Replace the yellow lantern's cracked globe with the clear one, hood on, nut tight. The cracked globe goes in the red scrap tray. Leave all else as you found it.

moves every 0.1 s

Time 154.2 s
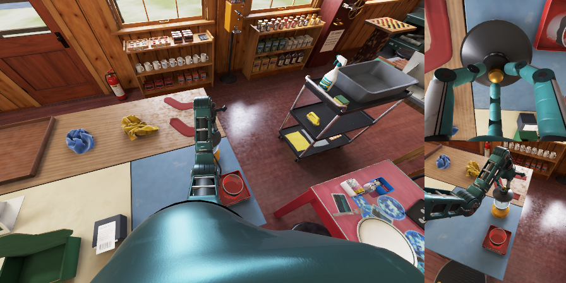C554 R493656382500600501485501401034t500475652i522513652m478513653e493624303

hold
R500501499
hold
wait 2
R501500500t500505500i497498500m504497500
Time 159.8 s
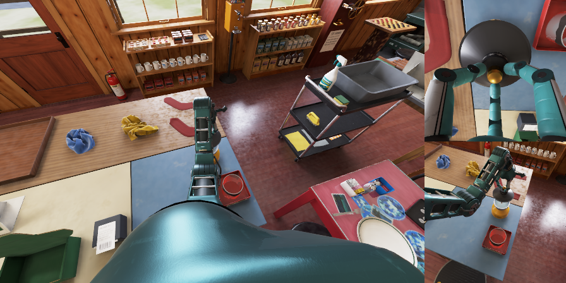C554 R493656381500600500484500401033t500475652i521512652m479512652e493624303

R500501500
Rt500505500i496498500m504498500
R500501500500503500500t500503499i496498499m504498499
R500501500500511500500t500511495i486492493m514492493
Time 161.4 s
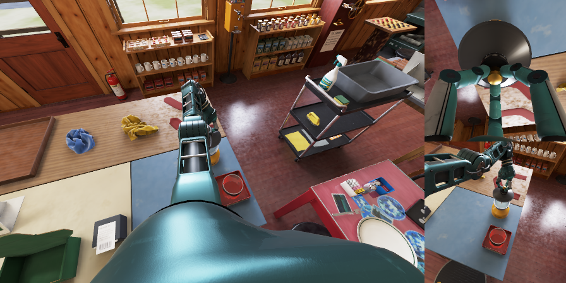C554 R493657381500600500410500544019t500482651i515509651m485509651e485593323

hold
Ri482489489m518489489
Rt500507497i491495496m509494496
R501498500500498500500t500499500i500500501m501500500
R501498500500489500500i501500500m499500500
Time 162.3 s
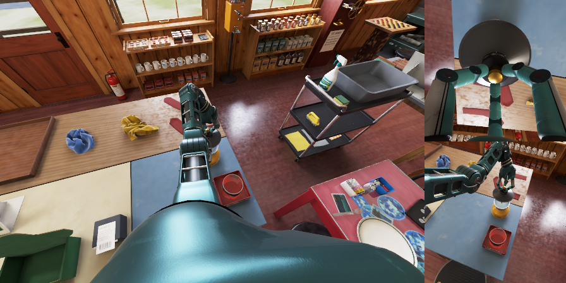C554 R493656381499600500400499492026t500479651i518511652m482510651e485609315

R500500499501444500500
R500501499501444500500i501501500m499501500
R501501499500444500500t500499501i502501501m498501501
R501500500500445500500t500498501i502501501m498501501
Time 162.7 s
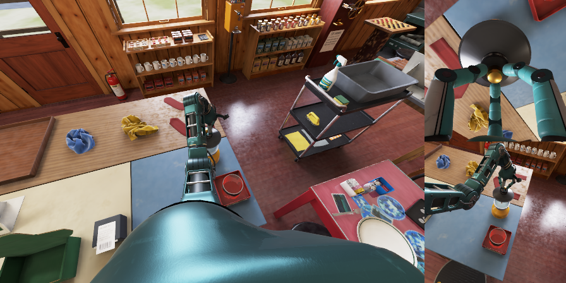C554 R493656381499600500432499427028t500477651i519511651m481511651e489621306

R501500500501449500500i502501501m498501501
R500500500501468500500
hold
R500500500500498500500
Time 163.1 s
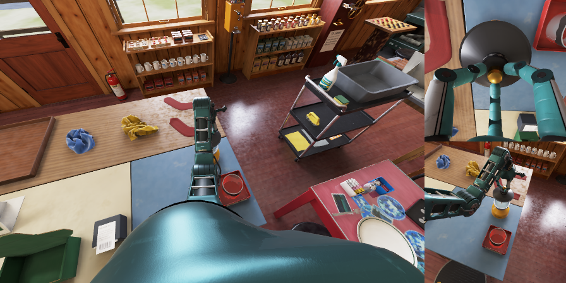C554 R493656381500600500484500401032t500476652i521512652m479512652e492624303

hold
Rt500499500
Rt500502500i498499500m502499500
Rt500504500i496497500m504498500
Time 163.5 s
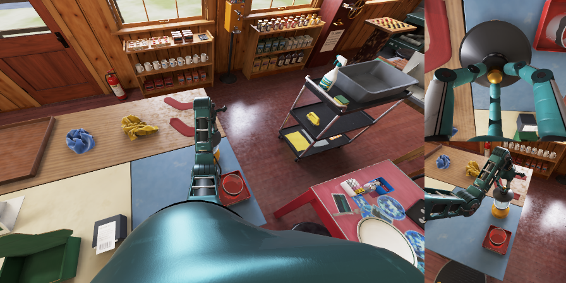C554 R493656381500600500485500401031t500476652i520512653m480512652e493624303

R500500500500501500500m504498500
R500501500t500504500i496498500m504498500
R500502500500502500500t500503499i495497498m505497498
R500501500500511500500t500511495i486492492m514492492
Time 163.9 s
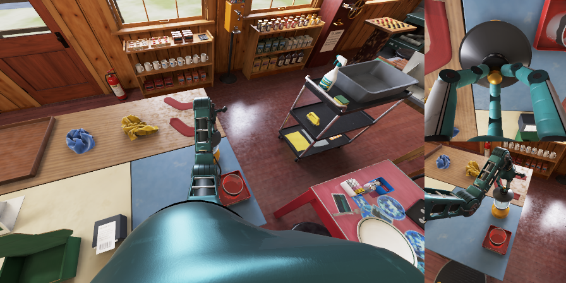C554 R493657381500600500481500402022t500481652i516509652m483510652e493624303

R500501500500522500500t500517491i478487486m523487486
R499500500500537500500t500517491m522487486
R499499500500549500500i478487486m523487485
R499499500500555500500t500517491m524486484
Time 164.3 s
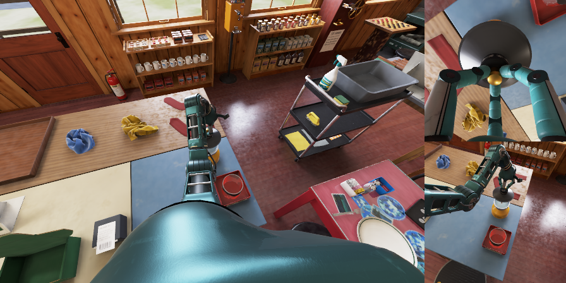C554 R493657381499600500429500429018t500482651i515508651m484509651e488622305

R499499500500556500500i478487485
R499499501500556499500i477487485
R499499501499555499500
R500499501500549500500
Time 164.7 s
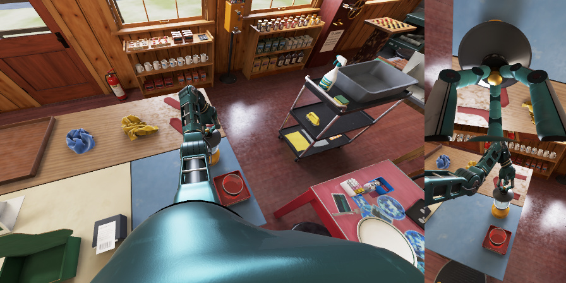C554 R493657381500600500400500504018t500482651i515508651m484509651e485609316

R500499501500542500500
R500499501499535500500
R500498501499521500500
hold
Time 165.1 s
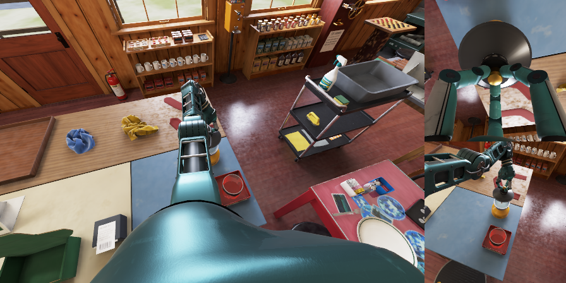C554 R493657381500600500410501543018t500482651i515508651m484509651e485593323

hold
Ri478487486
Rt500508496i489494494m512493494
R501498501500498500500t500499500i500500501m501500500
R500497501500489500500i501500500m499500500
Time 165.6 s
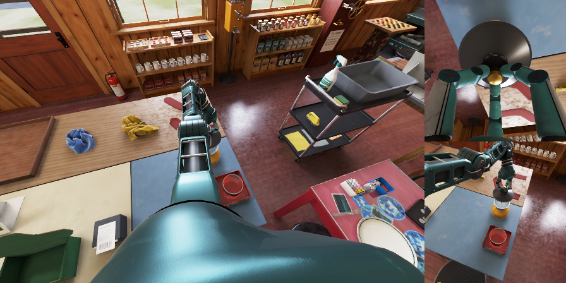C554 R493657381500600500409500541022t500481651i516510652m484510652e485593324

R500497500501477500500t500499500i501500500m499501500
R500499500500462501500t500499500i501500499m498501500
R500500499500451500500t500498500i501500499m498501500
R500500499500446500500t500498499
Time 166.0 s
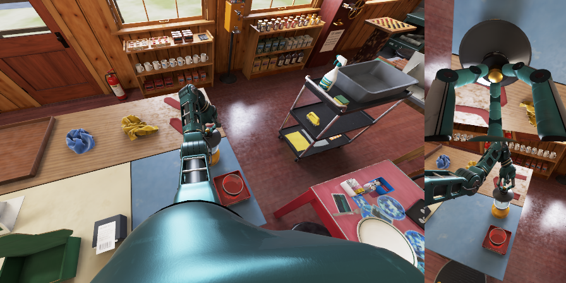C554 R493656381500600500402500482026t500478651i518511652m482511652e485609315

R500501499500444500500t500499499i500500498
R501501499500444500500i501500500m499501500
R501500499500445500500t500501500
R501500499501445500500t500500501i502501501m499501500
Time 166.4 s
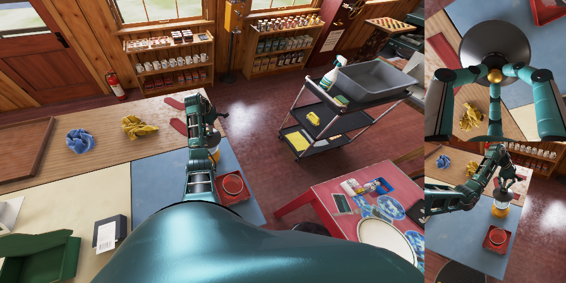C554 R493656381500600499448499415028t500478651i519511651m480511652e489621306

R501500500501448500500t500498501m498501500
R501500500501467500500t500497501i502501500
Ri502501501
hold
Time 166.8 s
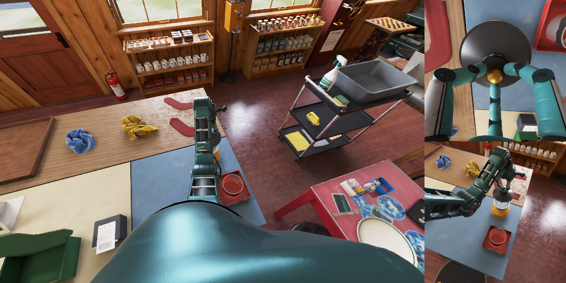C554 R493656381500600501485501401032t500476652i521512652m479512652e492624303

Rt500499501m499501501
Rt500501500i498499500m501499500
Rt500504500i496498500m504498500
R500501500i496497500
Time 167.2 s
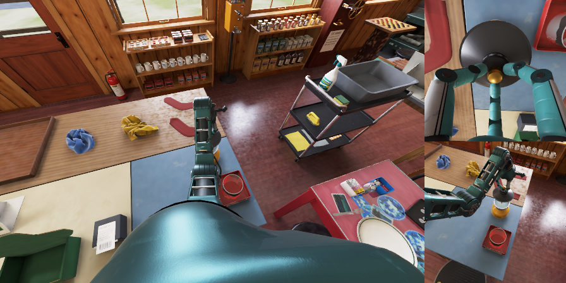C554 R493656381500600501484501401028t500478652i519511652m481511652e493624303

R500502500499501500500t500504500i496498500m504498500
R500502500499503500500t500499500i499499500m501500500
R500500500500511500500t500507497i490494495m510495495
R500500500500522500500t500513494i483490490m517490490
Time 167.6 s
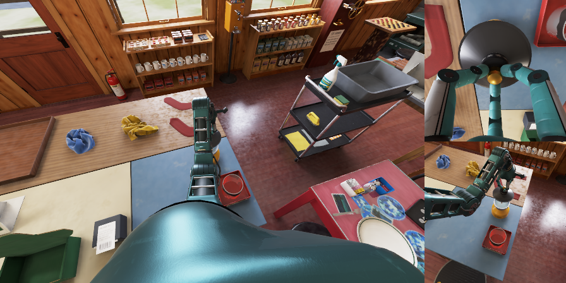C554 R493657381500600500473500404021t500480651i515509651m483510651e492624303

R499500500500537500500t500511496i487492493m514492493
R499499500500549500500t500512495i485491491m516491491
R499499500500554499500t500514493i482490489m519489489
R499499500500556499500t500516492i479488487m521488487
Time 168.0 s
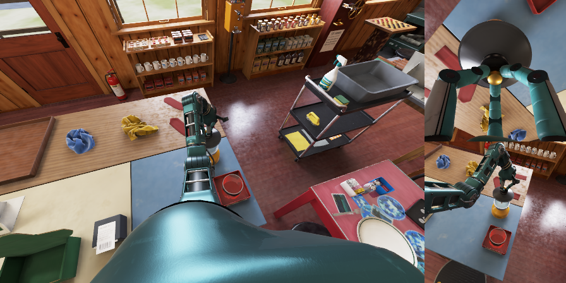C554 R493657381500600500416500446019t500482651i515509651m484509651e487619307

R499499500500556499500t500518491i477487485m523487485
R500499500500554500500t500520490i475486483m525486483
R500499500499548500500t500520489i474485482m526485482
R500499501499542500500i475486483m526485483
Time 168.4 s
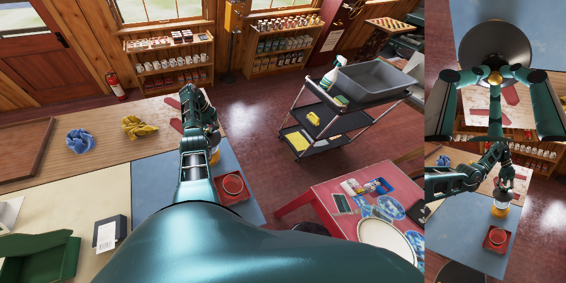C554 R493657381500600501401500511019t500482651i515508651m484509651e485605318

R500499501499536500500t500517491i477487485m523487485
R500498500500521500500
R500498500500507500500
hold
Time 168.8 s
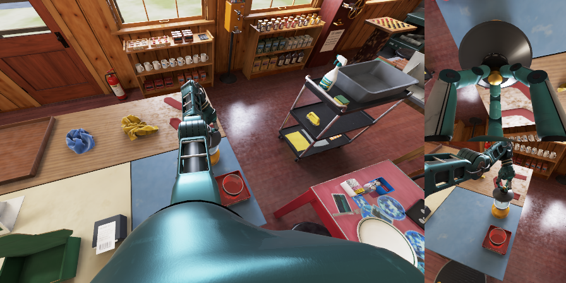C554 R493657381501600500410501544019t500482651i515508651m485509651e485593323

hold
hold
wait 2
R500497501
hold
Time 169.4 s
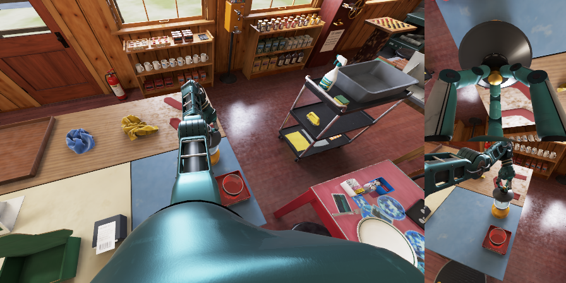C554 R493657381501600500410501543019t500482651i515509651m485509651e485592324

hold
R500497500
Rt500515493i480489488m519489489
Rt500506497i492496496m508496496
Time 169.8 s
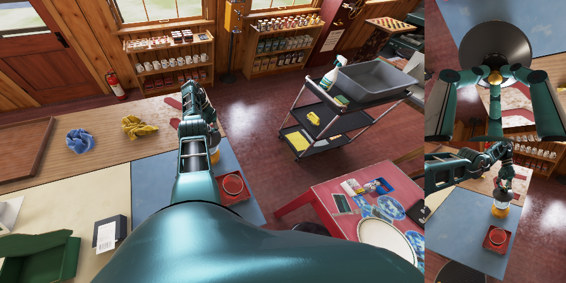C554 R493657381501600500410501543019t500482651i515509651m485509651e485593323

R500496500500499501500t500499500i501500500m499500500
R500496500500490501500t500499500
R500496500500479500500t500499500i501501500m499501500
R500499499500464500500t500498500i500500499m498501500
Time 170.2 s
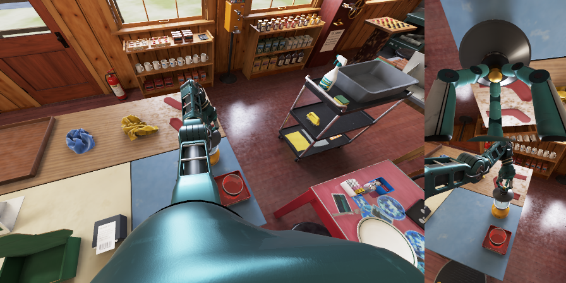C554 R493656381500600500404500529024t500479652i518510652m483510651e485598321

R500501499500451500500i501500499m498501500
R500502499500445500500
R500501499500445500500
R501500499501445500500i502501500m499501500
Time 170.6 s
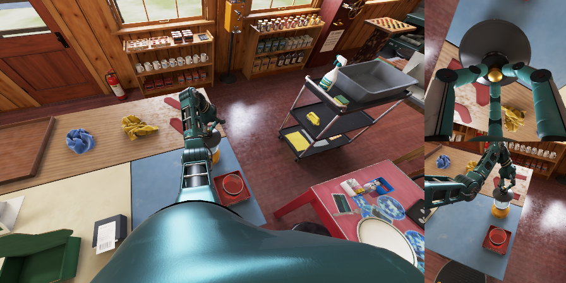C554 R493656382500600499411499454027t500478652i519511651m481511652e486615311

R501500499501444500500
R501500499500445500500t500498500i502501500m498501500
R501500500500448500500i502501501m498501501
R501500501501465500500t500498501m498501501
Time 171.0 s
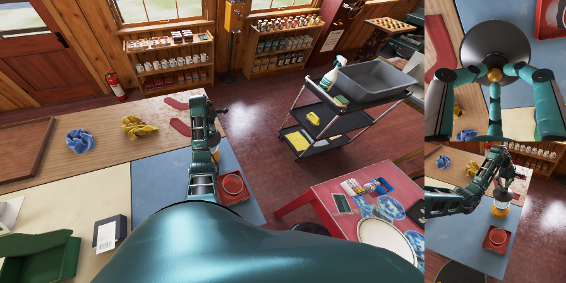C554 R493656381500600500473500404031t500476652i521512652m480512652e491623304

Rt500498501
hold
R500501499500500500500
hold
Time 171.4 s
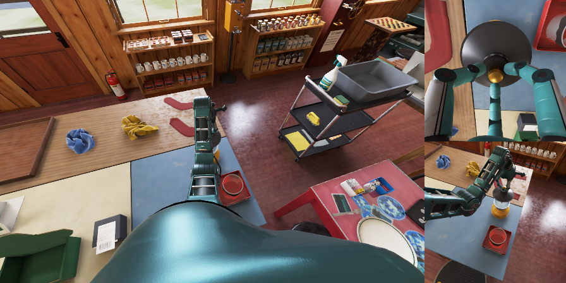C554 R493656381500600500485500401033t500475653i521512652m479512652e493624303

hold
R500499500i501500500
hold
R500500500
R499501500
hold
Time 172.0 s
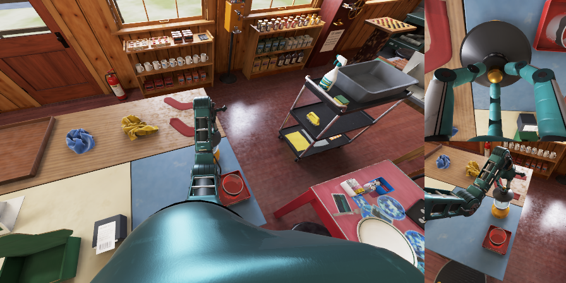C554 R493656381500600500485501401034t500475653i522513652m479512652e492624303

hold
hold
Rt500505500i496498500m504498500
hold
R500501500500501500500t500505500i496498500m504497500
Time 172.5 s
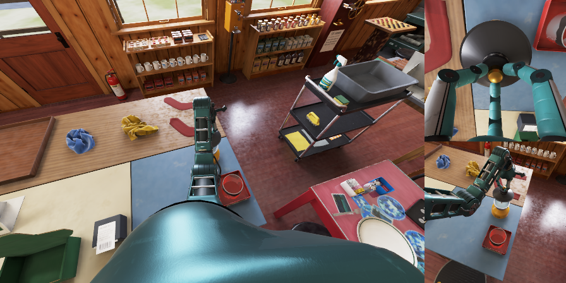C554 R493656381500600500484500401026t500479653i519511652m482511652e492624303

Rt500505500i496497500m504497500
R500501500t500505500i496497500m504497500
R500502500500501500500t500501499i499499499m502499499
R500505500t500512494i485491491m516491491
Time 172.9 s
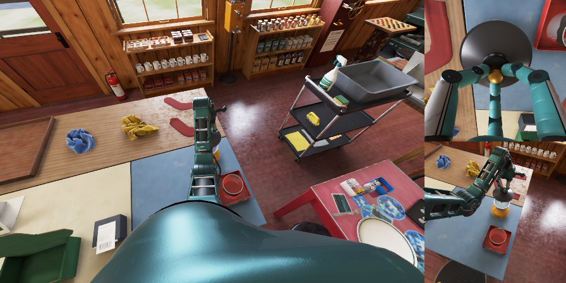C554 R493657382500600501483501401022t500481653i517510653m483510653e492624303

R500507500499504500500t500522487i473485481m527484481
R500505500499520500500t500524486i471483479m529483478
R500504500499537500500t500526484i468481476m532481475
R500504499500547500500t500529482i464480471m535480471
